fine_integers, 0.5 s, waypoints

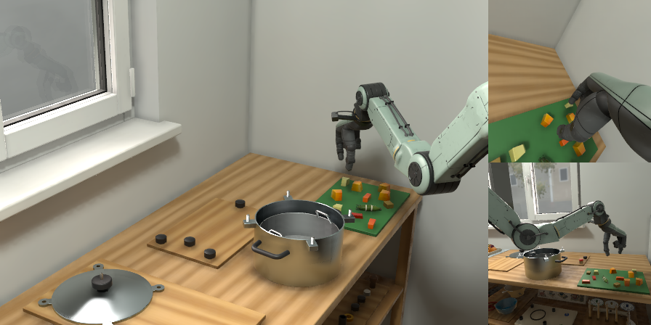R 722 -312 918, 0 0 -100, 83 -55 0, 36, tips 19 18 149, 20 94 150, 8 53 90, -13 48 80. Base. Camera -448 1210 1662, 67 -64 -37, -68 -73 2
72173,-31207,91804,-27651,-14852,35,3639,1942,1798,14868,1975,9443,14957,777,5251,9007,-1324,4814,7997,0,0,0

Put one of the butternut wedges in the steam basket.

72171,-31226,85841,-27658,-14857,31,3645,1949,1776,14862,1971,9444,14954,699,5255,8970,-1324,4810,7934,15,0,-1
